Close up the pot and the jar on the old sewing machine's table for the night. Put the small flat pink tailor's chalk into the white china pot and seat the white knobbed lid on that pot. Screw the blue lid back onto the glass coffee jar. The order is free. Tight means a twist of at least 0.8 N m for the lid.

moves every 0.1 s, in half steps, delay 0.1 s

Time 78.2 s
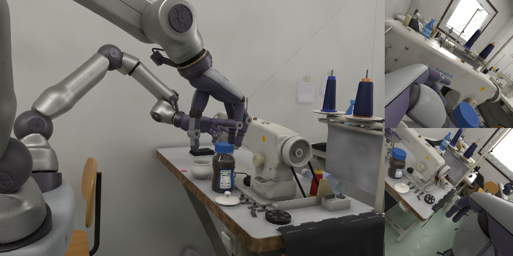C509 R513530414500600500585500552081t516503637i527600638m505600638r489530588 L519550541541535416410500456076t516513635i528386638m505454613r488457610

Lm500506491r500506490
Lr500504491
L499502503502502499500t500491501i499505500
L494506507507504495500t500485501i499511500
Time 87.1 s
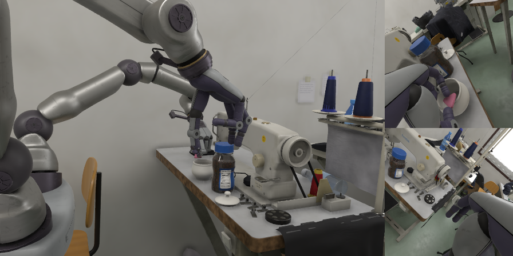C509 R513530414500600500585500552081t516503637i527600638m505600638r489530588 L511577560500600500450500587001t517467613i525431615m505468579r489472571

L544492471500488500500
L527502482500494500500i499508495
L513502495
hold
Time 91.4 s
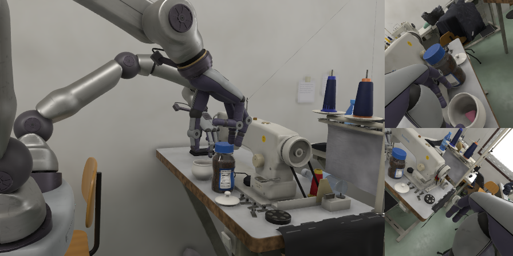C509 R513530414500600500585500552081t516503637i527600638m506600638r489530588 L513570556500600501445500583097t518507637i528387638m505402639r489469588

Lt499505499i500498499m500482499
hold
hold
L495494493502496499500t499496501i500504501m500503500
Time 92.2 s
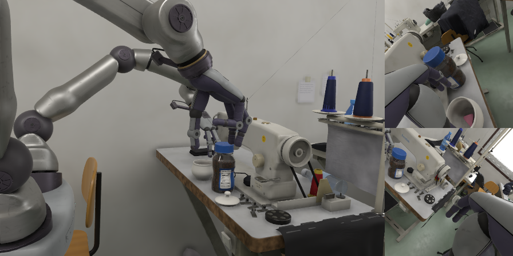C509 R513530414500600500585500552081t516503637i527600638m505600638r489530588 L509565551499600504437496577089t517501637i527398638m506394638r489469588

L453460420508464510500t500489500i499511500m500512500
L465468421509468511500t500488500i499511500m500512500
L479482429510472513500t500489500i499511500m500512500
L490490439513474510500t500490500i499512500m500512500
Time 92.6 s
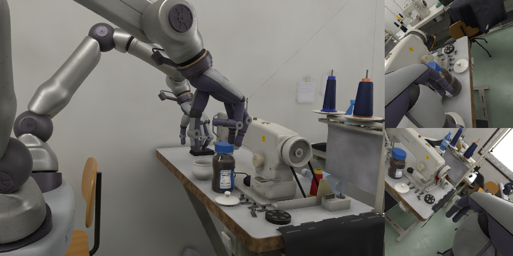C509 R513530414499600500585500552081t516503637i527600638m505600638r489530588 L500558535491599511420486559062t517488637i526411638m505409638r489469588

L495494448513478505500t500491500i499505500m500511500
L499498451513480501500t500492500i500505500m500505500
L505500455512482497500t500497500m500503500
L513504453508482494500t500501500
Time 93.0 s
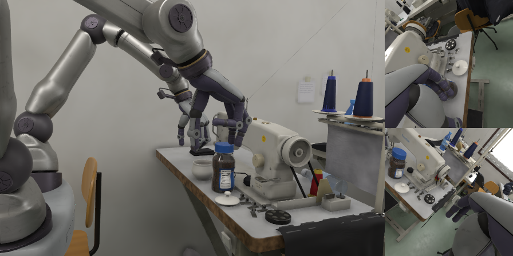C509 R513530414500600500585500552081t516503637i527600638m505600638r489530588 L499557523485597519412478543041t517477637i525420638m506420638r489469588

L520510455508482494500t500497499i500503499m500504499r500500499
L525516455506484493500t500498500i500500499m500501500r500500501
L528520454504484494500
L531524455503482492500i500499500r500500501
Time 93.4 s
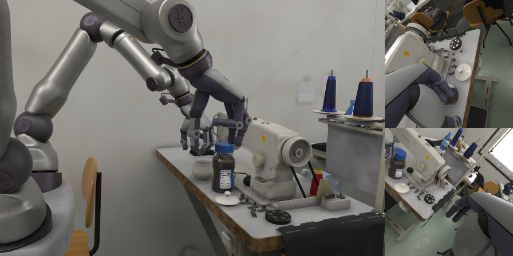C509 R513530414500600500585500552081t516503637i527600638m506600638r489530588 L504560512487597523406481529037t517476637i525422637m506422638r489469588

L531526455502480490500m500499500
L534526458498476490500
L540528460495472487500
L547530467489468485500
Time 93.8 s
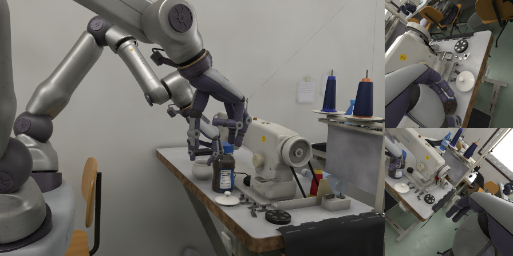C509 R513530414500600500585500552081t516503637i527600638m505600638r489530588 L511565504490597521402486514038t517476637i525421637m506421638r489469589

L556532474484468483500
L563538480480470484500
L561540485479476487500
L546532490482484492500
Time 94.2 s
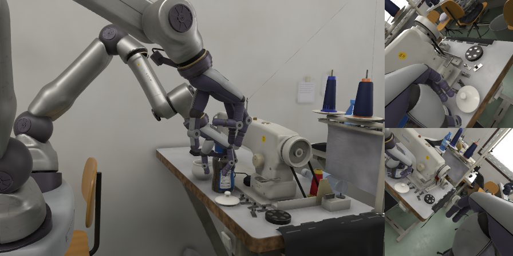C509 R513530414500600500585500552081t516503637i527600638m505600638r489530588 L525574497498600506400499491038t517475637i525421637m506421638r489469589

L528522495487490495500
L514512498
hold
hold
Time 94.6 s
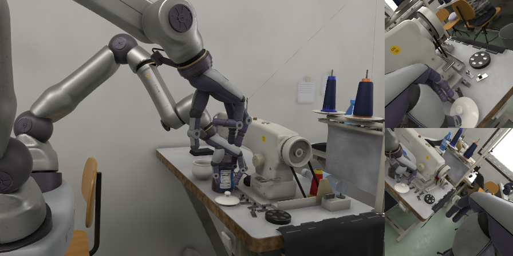C509 R513530414500600500585500552081t516503637i527600638m506600638r489530588 L529577496500600500401500487038t517475637i525421637m505421638r489469589

hold
hold
L501506502
L501514502
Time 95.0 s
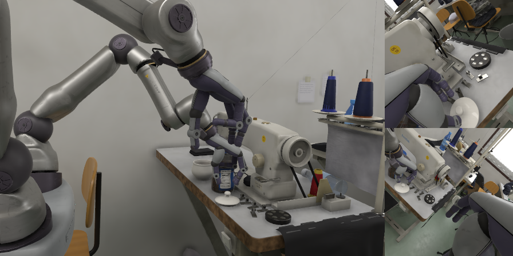C509 R513530414500600500585500552081t516503637i527600638m505600638r489530588 L529578496500600500401500487038t517475637i525421637m506421638r489469589

L501524502498500501500
L502530499
L502532499
L500528500
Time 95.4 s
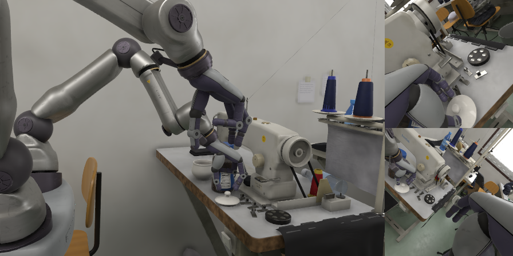C509 R513530414500600500585500552081t516503637i527600638m505600638r489530588 L530584496500600500401500487038t517475637i525421637m506421638r489469589

L500520500
L500514500
hold
hold
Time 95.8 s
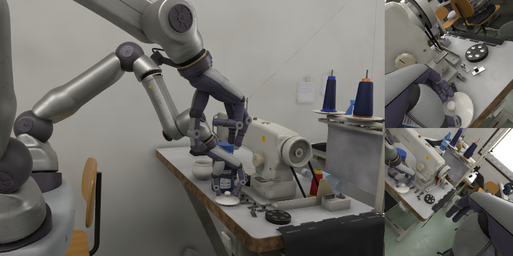C509 R513530414500600500585500552081t516503637i527600638m506600638r489530588 L530587496500600500401500487038t517475637i525421637m506421638r489469589

hold
Lt500494499i500504500m500505500
hold
Lt500494500m500505500
Li500504500m500505500
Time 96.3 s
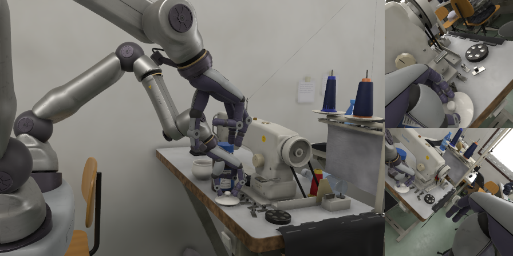C509 R513530414500600500585500552081t516503637i527600638m505600638r489530588 L530587496500600500401500487028t517470636i525425637m505426638r489469589

Lt500497500m500505500
Lt500496500i500503500m500505500
Lt500496500i500504500m500505500
Lt500496500m500505500
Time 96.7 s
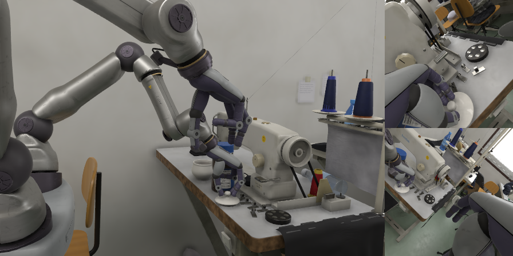C509 R513530414500600500585500552081t516503637i527600638m506600638r489530588 L530587496500600500401500487020t517466637i524429637m505432638r489469589

Lt499496500i500504500m500505500
Lt499496500i500504500m500505500
Lt499501500i500504500m500499500
Li500504500m500499499
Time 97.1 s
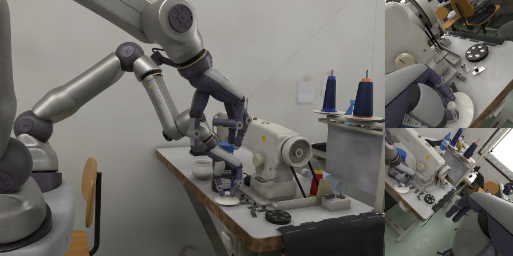C509 R513530414500600500585500552081t516503637i527600638m506600638r489530588 L530587496500600500401500487014t517465637i524433638m505435638r489469589

Lt500491497i500502499m500505498r500500498
Lt502484495i500503498m500508497r500502495
Lt501488497i500501499m500506498
Lt501488497i500504499m500506498r500501495
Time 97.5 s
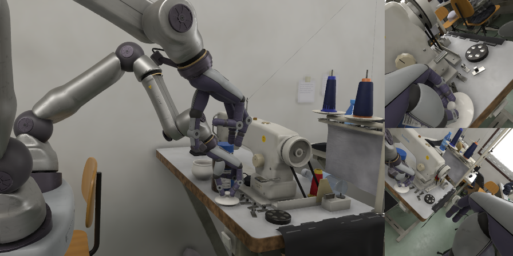C509 R513530414500600500585500552081t516503637i527600638m506600638r489530588 L530587496500600500401500487012t517463636i524433637m506436638r489471585

Lt500487496i500506498m500507497r500501495
Lt500486496m500508497r500501495
Lr500501495
L497498499r500501495
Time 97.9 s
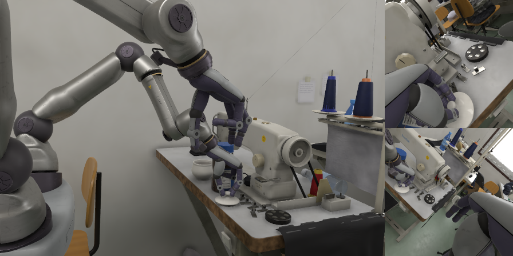C509 R513530414500600500585500552081t516503637i527600638m506600638r489530588 L530587496500600500401500487012t517463637i524433637m506436638r489472579

L495494498502500499500r500501495
L490484496504502500500r500501495
L478472494504504500500
L457460496506502500500t500487496m500508496r500500497
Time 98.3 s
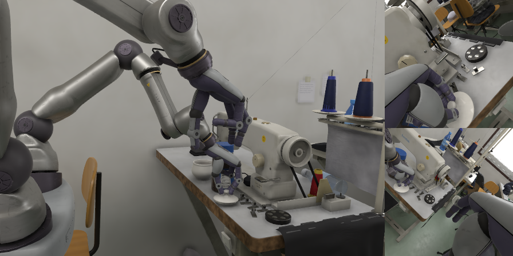C509 R513530414500600500585500552081t516503637i527600638m505600638r489530588 L527584495500600502401500488012t517462637i524433637m506436638r489473573

L435448510509496501500t500486496r500499497
L422442531508488503500t500484495i499508498m500510495
L423448558502482506500t500482494
L435456579497480508500t500481493i499509497m500511494
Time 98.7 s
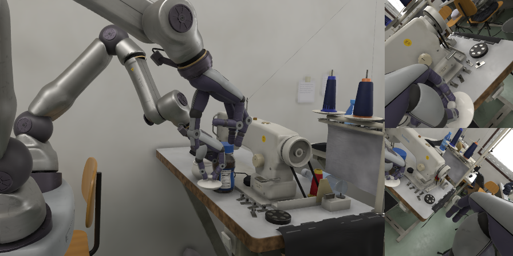C509 R513530414499600500585500552081t516503637i527600638m506600638r489530588 L510571504498600506402499479011t517462637i524433638m506436638r489472570

L449462597492480508500m500511495
L469472608493482505500
L491484612494484502500
L510488613498482501500
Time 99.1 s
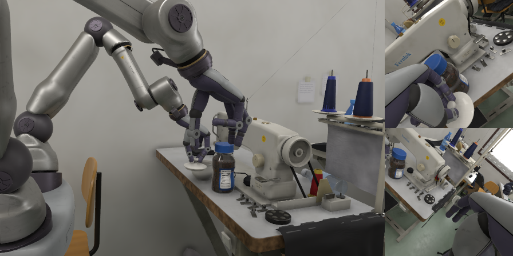C509 R513530414500600500585500552081t516503637i527600638m505600638r489530588 L504566528495600500406495466011t517462637i524433637m506436638r489472570

L523490612501482497500
L531492604502482495500
L530496594502486495500
L523498571502490495500
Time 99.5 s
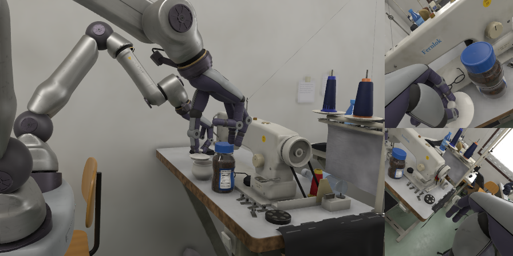C509 R513530414500600500585500552081t516503637i527600638m506600638r489530588 L510564547497600500410498456011t517462637i524433637m506436638r489472570

L514502548500494496500
L508502525500498496500
L502502510
hold
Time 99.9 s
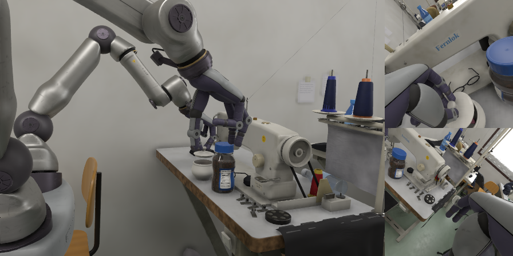C509 R513530414500600500585500552081t516503637i527600638m505600638r489530588 L512565555500600500411500454011t517462637i524433637m506436638r489472570

hold
hold
L500502500
L500506500t499482494m500511494
L500510500
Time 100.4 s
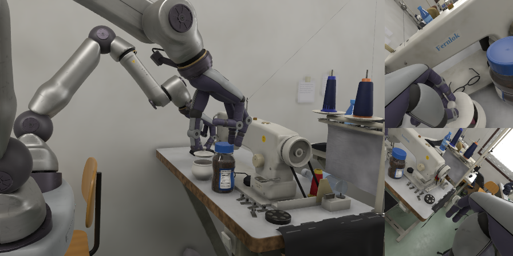C509 R513530414500600500585500552081t516503637i527600638m506600638r489530588 L512565555500600500411500454011t517462637i524433637m506436638r489472570

L500512500
L498512501
L498510501
L498510501
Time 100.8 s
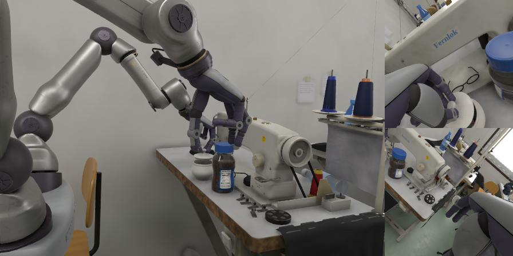C509 R513530414500600500585500552081t516503637i527600638m506600638r489530588 L512567555500600500411500454011t517462637i524434637m505437637r489472570

L500512500
L500512500
L500512500
L500510500
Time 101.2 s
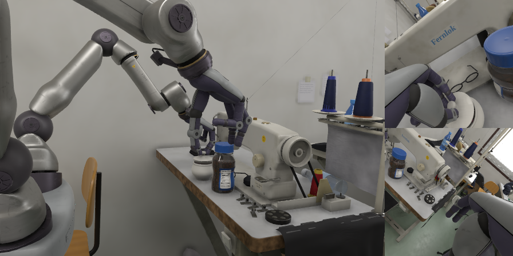C509 R513530414500600500585500552081t516503637i527600638m505600638r489530588 L512570555500600500411500454011t517462637i524434637m506437637r489472570

L500510500
L500510500
L500510500
L500510500
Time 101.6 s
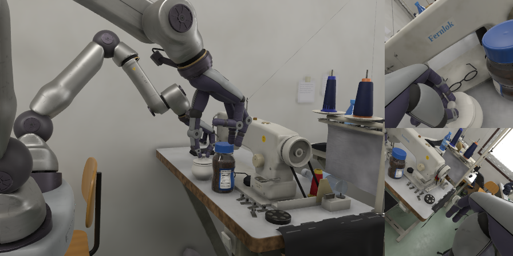C509 R513530414500600500585500552081t516503637i527600638m506600638r489530588 L512572555500600500411500454011t517462637i524434637m506437637r489472570

L500512500
L500500500
hold
hold
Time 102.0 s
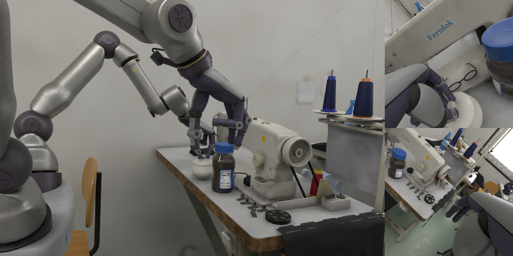C509 R513530414500600500585500552081t516503637i527600638m505600638r489530588 L512573555500600500411500454011t517463637i524434637m506437637r489472570

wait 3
Lt499484495i500507498m500509496
Lt499493498i500503499m500504498
Lt500501500i500499500m500499500
Lt500501500i500499500
Lt500502500i500498500m500499500
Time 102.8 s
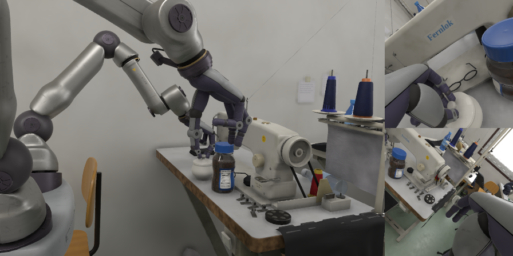C509 R513530414500600500585500552081t516503637i527600638m506600638r489530588 L512573555500600500411500454014t517464637i524433637m506435638r489472570

Lt500502500i500498500m500498500
Lt500505500i500495500m500495500r500500501
Lt500509500i501491501m500488500r500499509
Lm500490500r500499512
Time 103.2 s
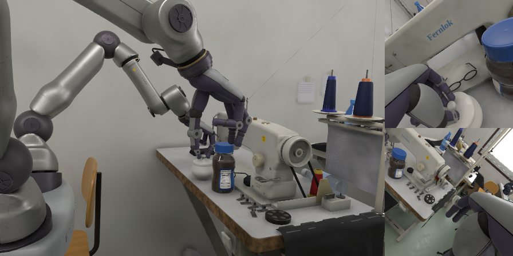C509 R513530414500600500585500552081t516503637i527600638m505600638r489530588 L512573555500600500411500454021t517468637i524429637m506432638r489472571

Li500496500r500499512
Lt500501500r500498509
Lr500498506
Lt500501500i500499500m500499500
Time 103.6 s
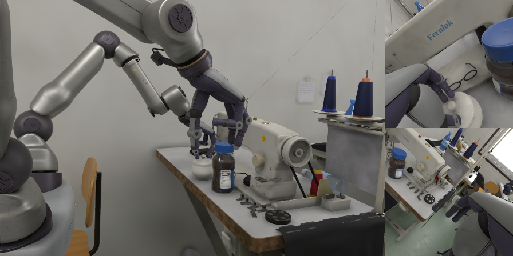C509 R513530414500600500585500552081t516503637i527600638m506600638r489530588 L512573555500600500411500454035t517474637i525423638m506423638r489470585

L500494500t500506500i501494500m500494500r500499502
L500486500t500512500i501488500m500488500
L497472499t500512500i501489500m500489500r500500501
L495460498
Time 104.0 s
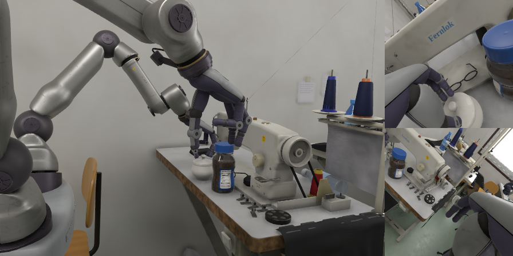C509 R513530414500600500585500552081t516503637i527600638m505600638r489530588 L512571555500600500411500454050t517481637i526415638m506415638r489469588

L484448494m500497500
L474438489
L462432486
L453432481
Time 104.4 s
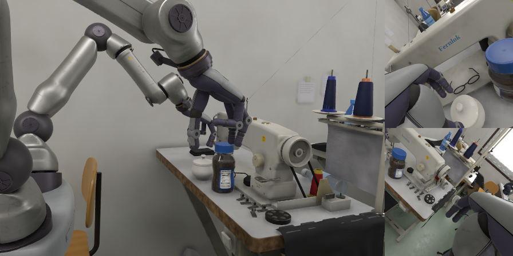C509 R513530414500600500585500552081t516503637i527600638m506600638r489530588 L507558553501600500411501454060t517487637i526411638m505410638r489469588

L453440481
L458450483
L468464490
L479478491
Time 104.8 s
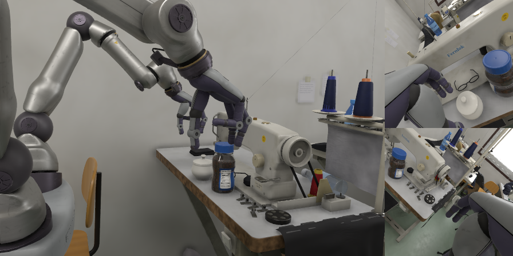C509 R513530414500600500585500552081t516503637i527600638m506600638r489530588 L498546549501600500411501454060t517487637i526411638m506410638r489469588

L490492496
hold
hold
hold
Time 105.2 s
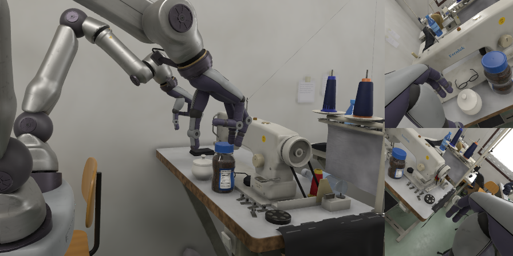C509 R513530414500600500585500552081t516503637i527600638m505600638r489530588 L495544548500600500411500454060t517487637i526411638m506410638r489469588

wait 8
L500498500
hold
hold
hold
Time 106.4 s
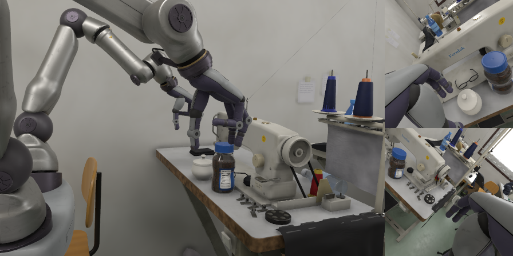C509 R513530414500600500585500552081t516503637i527600638m506600638r489530588 L496544548500600500411500454060t517487637i526411638m506410638r489469588

done
